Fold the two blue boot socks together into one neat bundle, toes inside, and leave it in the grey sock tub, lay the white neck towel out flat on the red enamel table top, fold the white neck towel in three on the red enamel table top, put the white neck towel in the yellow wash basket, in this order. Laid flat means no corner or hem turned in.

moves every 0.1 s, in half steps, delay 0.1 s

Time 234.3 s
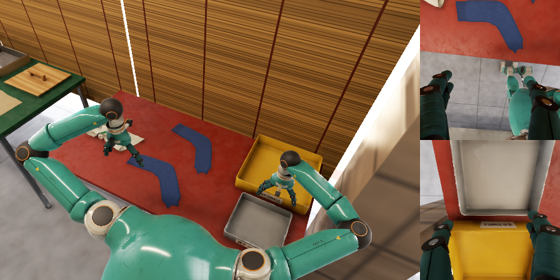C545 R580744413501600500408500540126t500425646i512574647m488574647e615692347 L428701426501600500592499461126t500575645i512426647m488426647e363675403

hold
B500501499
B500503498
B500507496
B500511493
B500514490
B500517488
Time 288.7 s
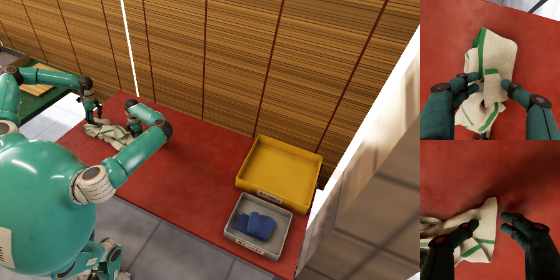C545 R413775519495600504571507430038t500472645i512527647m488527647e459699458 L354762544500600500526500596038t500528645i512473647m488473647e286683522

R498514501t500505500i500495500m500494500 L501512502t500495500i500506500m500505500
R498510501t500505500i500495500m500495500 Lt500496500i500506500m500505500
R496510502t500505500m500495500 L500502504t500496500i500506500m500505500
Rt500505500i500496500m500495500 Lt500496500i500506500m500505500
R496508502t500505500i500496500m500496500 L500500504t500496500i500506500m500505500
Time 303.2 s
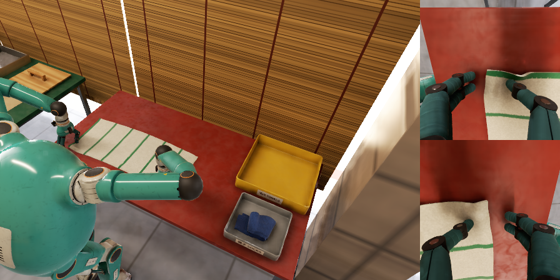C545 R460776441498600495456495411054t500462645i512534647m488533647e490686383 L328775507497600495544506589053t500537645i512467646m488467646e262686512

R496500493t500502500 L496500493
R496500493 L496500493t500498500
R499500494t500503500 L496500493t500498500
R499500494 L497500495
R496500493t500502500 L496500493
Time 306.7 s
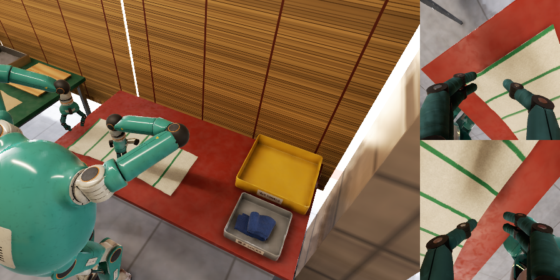C545 R408756467502600496520495402045t500468646i512531647m488531646e474684441 L334756527501600496587501548045t500532645i512469646m488469647e267670510

R390506558501460502500 L519504540500536496500
R391506559500462500500 L519504540503534496500
R390508558500462500500 L519508540503534496500
R390508558501462502500 L519508540502536495500
R393510558501460502500 L519510540502536495500
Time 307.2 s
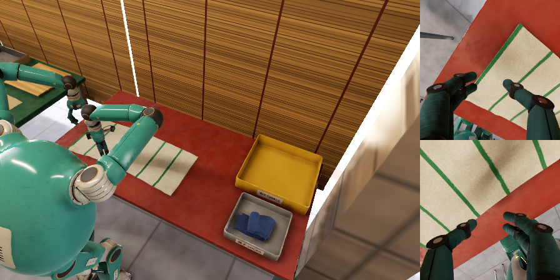C545 R378757483504600495553494415045t500468646i512531647m488531646e447687465 L339757537503600496598498518045t500532645i512469646m488469647e274671514

R391512559503460501500 L520510539503534496500
R391512559502462499500 L521510541503534496500
R391512559500462500500 L519510540503536496500
R393512558501462502500 L519510540503534496500
R400512555501464502500 L518512538503532496500
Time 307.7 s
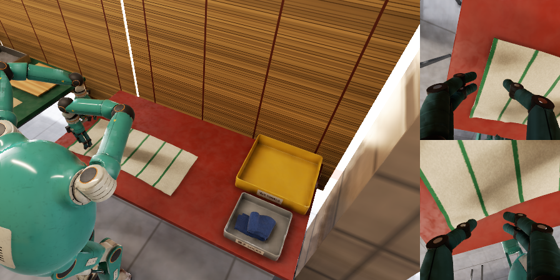C545 R349760498506600496580493440045t500468646i512531647m488531646e414693474 L344760548505600496599495485045t500532645i512469646m488469647e280675518

R413510550502468499500 L517510532503528496500
R438508537503478501500 L512506523503522496500
R462504522503486501500 L507504514504514498500e513500504
R484500513 L504502507502506499500
hold
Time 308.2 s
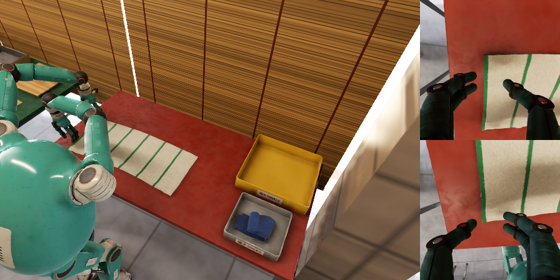C545 R329763509507600497592492461045t500468646i512531647m488531646e388697470 L348762556506600497592493462045t500532645i512469646m488469647e285678520

R501500502501500502500
hold
hold
R501512502 L500510500
R500528500 L503526501
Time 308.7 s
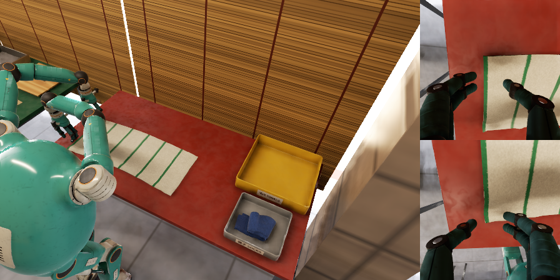C545 R329763509506600497592493462045t500468646i512531647m488531646e387698470 L348762556507600497592493462045t500532645i512469646m488469647e285678520

R499546498 L504546503
R502558499t500504500i500496500m500496500 L503558505t500496500i500504500m500505499
R502556499t500505500i500495500m500495500 L502556504
R502544499t500505500i500495500 L503546501t500496500i500505500m500505500
R502524499t500505500i500495500m500495500 L504526498t500496500i500504500m500504500
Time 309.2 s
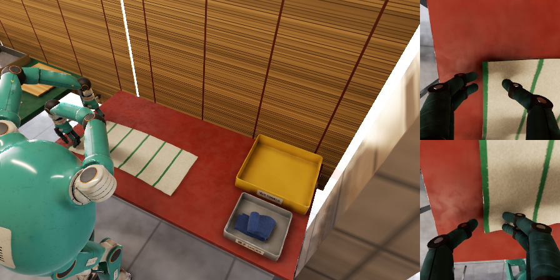C545 R329774509506600497592493462040t500471646i512528647m488528646e386704470 L348773557506600497592493462040t500529645i512471646m488473646e288683523

R504510498t500505500i500495500m500496500 Lt500496500i500504500m500504500
Ri500495500m500496500 L501510497t500496500i500504500m500504500
R505510497t500505500i500495500m500496500 L504510498t500496500m500504500
R508510498t500505500i500495500m500496500 Lt500496501i500504501m500504501
Ri500495500m500496500 L503508496t500496501
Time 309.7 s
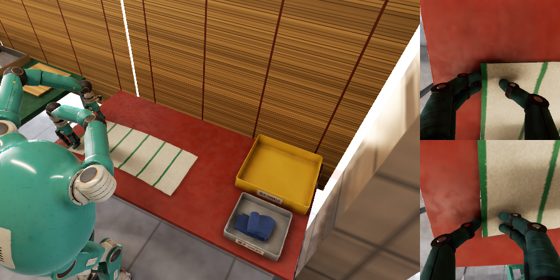C545 R329776509506600498592494462029t500476645i512522646m488522646e387705470 L349776557506600498592494462030t500524645i512476646m488477646e289684523

R506508499t500504500i500496500m500496500 L503508496t500495500i500503501m500504501
R506508499t500504500i500496500 L503510496t500494500i500504500m500505500
R506508499t500504500i500496500m500496500 L504510498t500494500i500505500m500505500
R506508499t500504501i500496501m500497501 L504510498t500495500m500505500
R506508499t500504501i500496501m500497501 L501510497t500495500i500504500m500505500
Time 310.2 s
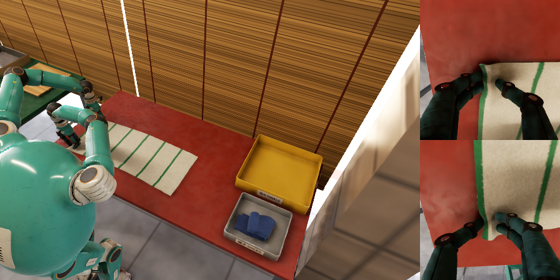C545 R330777509506600498592494462019t500481645i512516646m488517646e388705471 L350776556507600498592493462018t500517646i512480646m488482646e290684523

Rt500504500i500496500m500496500 L499510498t500495500i500504500m500505500
R506510499t500506500i500495500m500496500 L499510498t500495500i500504500m500505500
Rt500506500i500495500m500496500 L499508498t500501500i500504500m500505500
R504510498t500505500i500496500m500496500 L500508500t500502500i500504500m500505500
R504508498t500505500i500496501m500497501 L500508500i500504500m500505500
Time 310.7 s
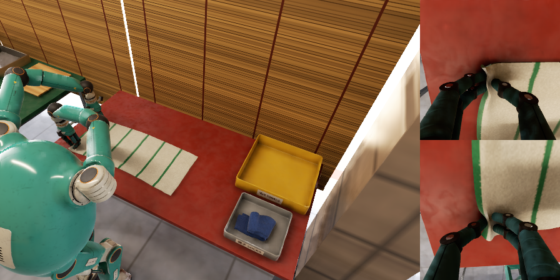C545 R331776508506600498592494462006t500488646i512510646m488512646e390705471 L351776556507600498592493462006t500511645i512486646m488489647e290684523

R504510498t500505500i500496501m500496501 L501508497i500504500m500505500
R505508497t500506499i500496500 L503506496i500504500m500505500
R507500496t500502499i500500499m500495500 L505498497499500503500i500504500m500505500
R511488494499500503500i500501500m500494500 L507486496500500504500i500504500m500506500
R513468495501500506500m500494500 L512466496504500507500i500505500m500506499e516470496
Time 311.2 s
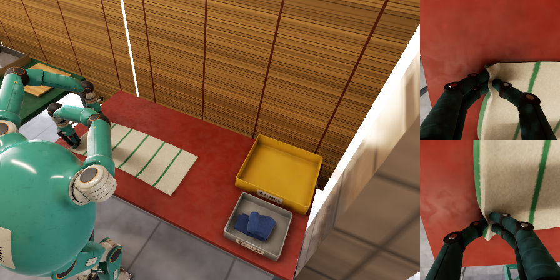C545 R332776508506600498592493462001t500489647i512507647m488508647e391704471 L352776556506600498592493462003t500513645i512491646m488494647e291684523

R515452494505500509500m500493499 L515452494505500509500i500505500e520462494
R512456494504500507500t500507497i500496498m500495497 L512456494504500507500i500505500e513472495
R507472496500500504500t500516493i500489496m500489494 L506472495501500506500i500503500m500503499e505488497
R501488497499500503500t500524488i500484493m500483491 L502488499t500491497i500506497m500509496e504496500
Rt500524487i500484492m500481490 Lt500482492i500512493m500515492
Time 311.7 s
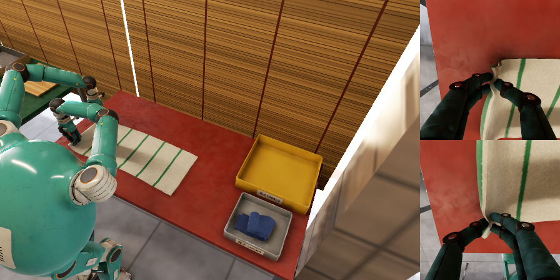C545 R335767506501600500593499462000t500490646i512507646m488506647e400699473 L354766554500600500593500462002t500515646i512496647m488497648e294678523

Ri500484492 Lt500476488i500516490m500520489
Li500516491
hold
hold
R498502501
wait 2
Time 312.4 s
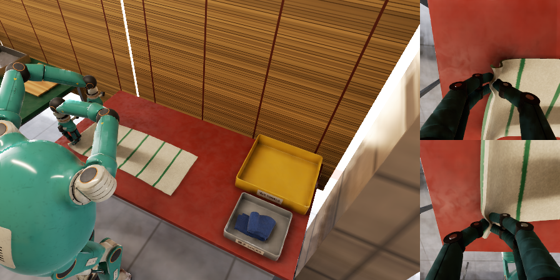C545 R335767506500600500593500462000t500491646i512506646m488506647e401699473 L354766554500600500593500462000t500512645i512498646m488498647e294678523

hold
R510490497 L510488497
R520476494 L520474494
R535456489501500502500 L537454489501500502500
R550442483502500504500 L552440484502500504500
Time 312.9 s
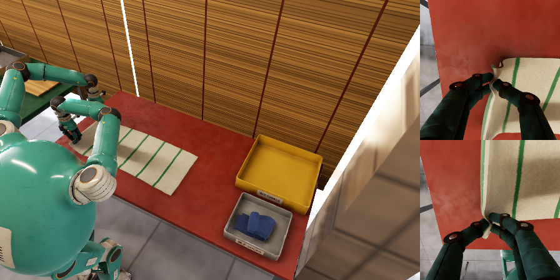C545 R337763506500600500593500462000t500491646i512506646m488506647e403697474 L357762553500600500593500462000t500512645i512498646m488498647e295677522

R566438475 L567436476504500503500
R577442466499500503500 L576440469502500504500
R583450461500500504500 L586448462502500504500e574474491
R589458458 L591458459502500504500e584478488
R591468454501500502500e600474468 L595468457502500504500e589482485
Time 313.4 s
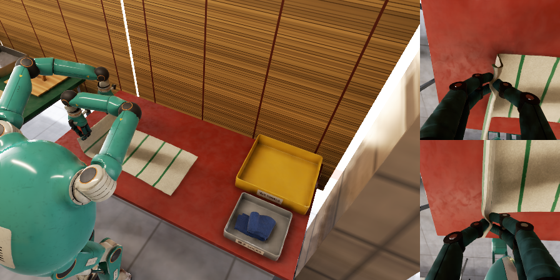C545 R357748497496600502592504462000t500491646i512506646m488505647e426688472 L377746545497600502592504462000t500512645i512498646m488498647e309670521

R593478453499500503500 L597476456502500504500
R590492453499500503500 L594492455502500504500
R589504454500500504500 L594506455502500504500
R588516456 L590518457504500503500t500479489
R584526458502500504500 L588528461504500503500
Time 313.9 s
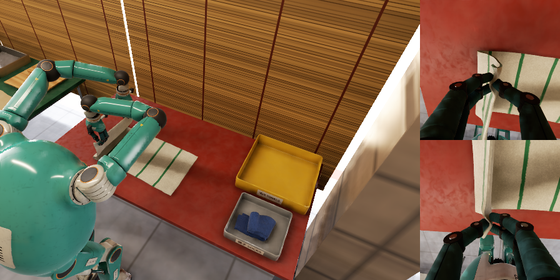C545 R381745485493600504592508462000t500491646i512506646m488505647e453685461 L402743533493600503592508462000t500512645i512498646m488498647e333669516

R574534461 L578536464505500502500
R567540465499500503500 L571540467507500501500
R559544471e552520448 L561542475510500497500
R551546476499498503500 L554546478511500494500
R542548480 L545548483514500493500
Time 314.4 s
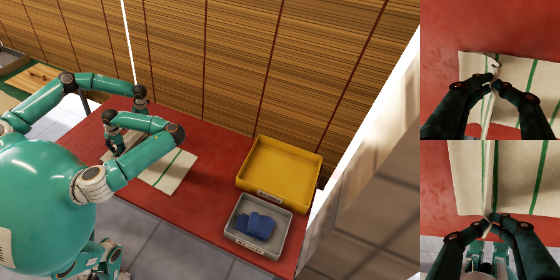C545 R400755476491599505592511462000t500491646i512506646m488505647e472691445 L422753525492599508592511463000t500512645i512498646m488498647e354678508

R536550483500500500500 L537552485515500494500
R531550486 L533552490514500493500e529516478
R528552490500500500500 L531550490516500492500e526518480
R527552491 L529548491516500492500e524520481
R526548489i500485492m500482490 L528546492514500493500i500515492m500518490
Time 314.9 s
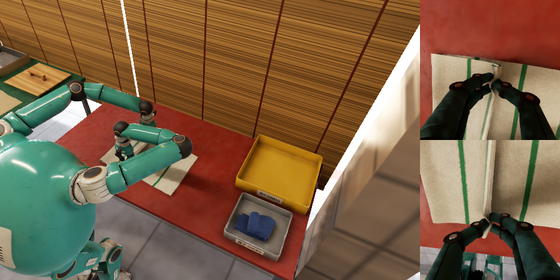C545 R410768473490599505592511462000t500491646i512506646m488505647e480698436 L432767520497598521593511464000t500512645i512498646m488498647e363684502

R518532491t500514492i500493496m500491495 L519534497508500494500t500487493i500506495m500508494
R511514494499500498500t500496498i500508500m500508499 L512512501t500503499i500489500m500490499
R504504498498500496500t500483500i500519501m500517500 L506502503498500496500t500514501i500483501m500482500
R503502496497500495500t500481500i500520501m500520500 L504502503495502496500t500516501i500479501m500480500
R504500500m500516500 L502502499495502496500t500513501i500483501m500481501
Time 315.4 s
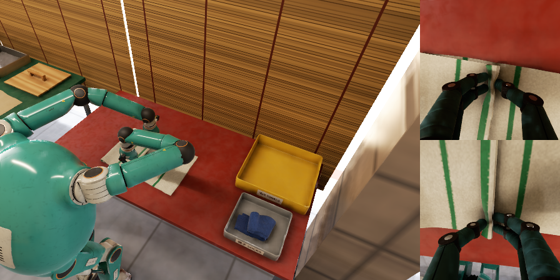C545 R413773471491600504592510462018t500482645i512517646m488516646e482701432 L436773520501597525593508464016t500519645i512486646m488487646e367688499

R504500500498500496500t500494500i500506500m500508500 L504500498496500497500t500505500i500490500m500490500
R504500500497500495500t500499500 L505500497496500497500i500496500
R504500498 L505500497496502497500
R504500498498500496500 L504500498496502497500
R507500496497500495500t500496500i500504500m500504500 L507498496495500496500t500504500i500496500m500495500
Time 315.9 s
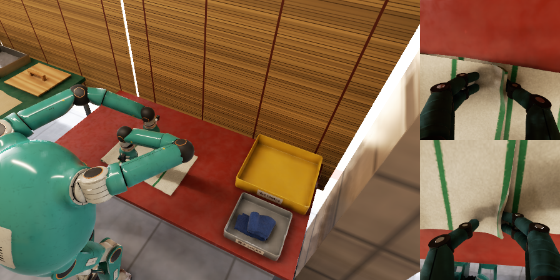C545 R415773470495600503592506462037t500472645i512527647m488527647e482701434 L437773519504598521593504463037t500528645i512473647m488474646e366689500

R520496492497500495500 L521494489498500492500
R535486484496500493500 L532486483503502489500
R531462486e513464473 L530462484
R518440495e504454482 L519440492503502496500
R509442500 L507442501
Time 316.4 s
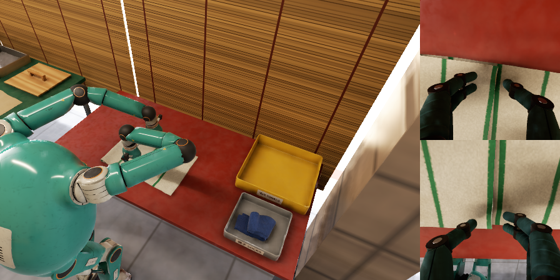C545 R421768467500600501592501461045t500468645i512531647m488530647e483697430 L444767516511597522592499462045t500531645i512470647m488469646e367687498

R503462501 L501464502500500500500
R501480502 L503480501
hold
hold
hold
B500498500
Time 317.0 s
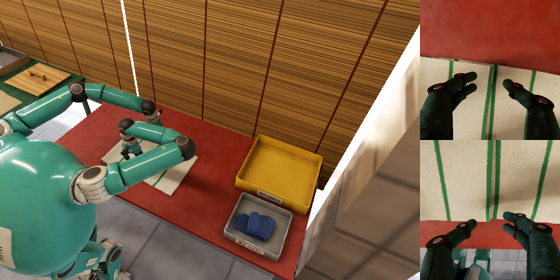C545 R421761468500600500592500461045t500468645i512531647m488531647e484691428 L444759516511597522592498461045t500532645i512470647m488469646e366683498

B501495500
B502490500
B502484501
B503479501
B504475501
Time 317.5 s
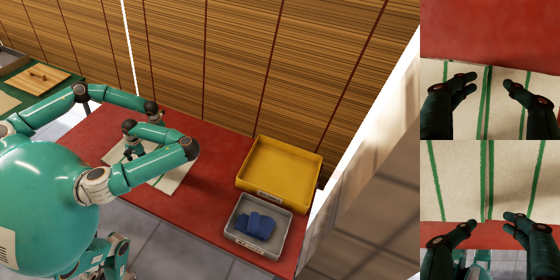C545 R426761466500600500592500462045t500468645i512531647m488531647e487691427 L449760515511597522592498462045t500532645i512470647m488469646e370683497

B504471501
B504468502
R502500499 B505466502
B506464502
B506463502
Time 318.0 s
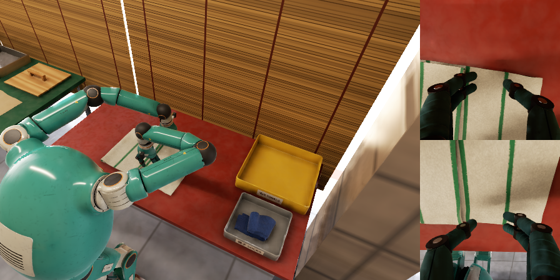C545 R442760461500600500593500462045t500468645i512531647m488531647e503691423 L464759510511597522593498462045t500532645i512470647m488469646e385683492

B505463502
L500500500 B505464501
B505466501
B505469502
B504472502
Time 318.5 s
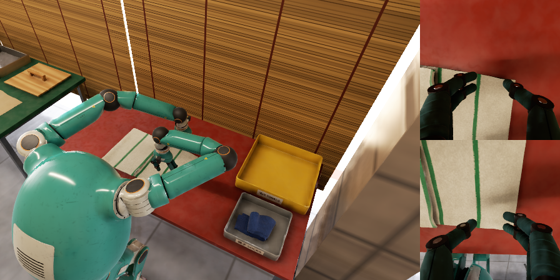C545 R460761456500600500593500463045t500468645i512531647m488531647e521691417 L482759504511597522593498463045t500532645i512470647m488469646e403683486

B503475501
B503480501
B502485501
B502490500
hold
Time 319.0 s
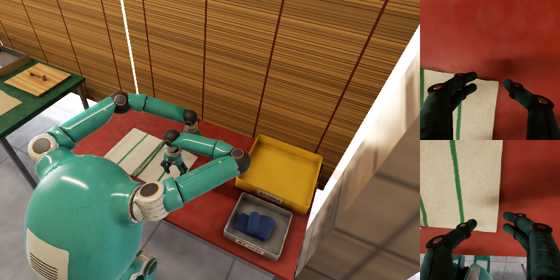C545 R471761452500600500593501463045t500468645i512531647m488531647e533691414 L492760502510597522593498463045t500532645i512470647m488469646e414683482

hold
hold
hold
hold
R498506492501502502500 L500506491496502504500
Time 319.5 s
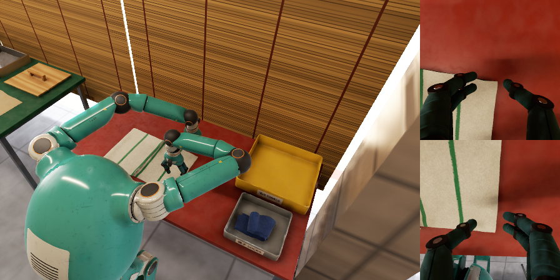C545 R471761452500600500593500463045t500468645i512531647m488531647e534691414 L492760501511597522593498463045t500532645i512470647m488469646e415683482

R495514482502504504500 L497512481491502509500
R492528471503506505500 L495524464484504517500
R489538461504508507500 L496532453478508522500
R490544462504506507500 L495542455479508520500
R493546472501504506500 L497548468485504514500
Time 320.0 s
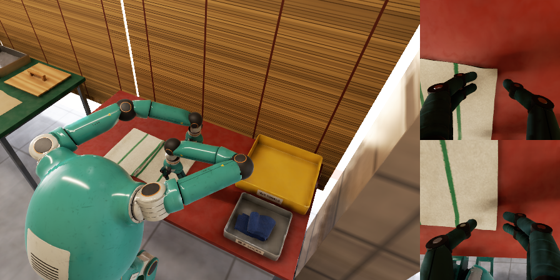C545 R469767446496600503591505459045t500468645i512531647m488531647e536694411 L491765493499600509591505459045t500532645i512470647m488469646e420689478

R495546487 L498550483491502509500
R498542496500502500500t500504500i500495500m500496500 L499546494t500496500i500504500m500504500
R498530501t500505500m500495500 L498532501t500495500i500505500
R498518501t500505500i500495500m500495500 L498518501i500505500m500504500
R496510502t500505500i500495500m500495500 L495512503t500496500i500505500m500504500
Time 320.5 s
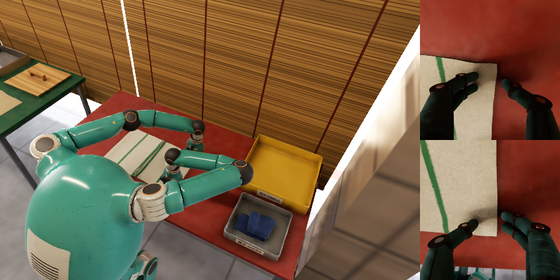C545 R468777443494600503590506457039t500472645i512527646m488528646e537702409 L491775490494600503590507457039t500528645i512473647m488472646e424700474

Rt500505500 Lt500496500i500505500m500504500
R495510503t500505500m500496500 L493512504i500505500m500504500
R495508503t500505500i500496500m500496500 Li500505500m500504500
R495508503t500505500 L491512504t500496501i500505500m500504501
Rt500505500i500496500m500496500 Li500505500m500504501
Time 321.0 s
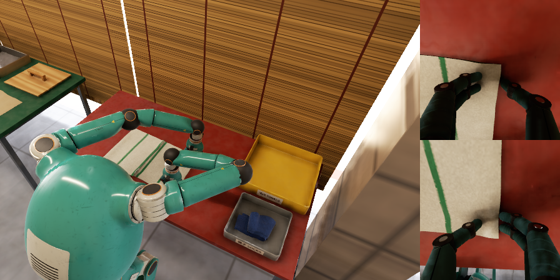C545 R467777443495600503590506457028t500478645i512524646m488523646e536702411 L491775490495600503590506457032t500527645i512479647m488477646e423699475

R497508504t500505500i500496501m500496501 L492512506t500501500i500505500m500504500
R497508504t500505500 Li500505500m500506500
R496508502t500504500i500496501m500496501 L491512504i500506500m500506500
R496508502t500505500i500496500m500496500 Li500506500m500505500
R496508502i500495500m500495500 L493512504t500501501i500505500m500505500
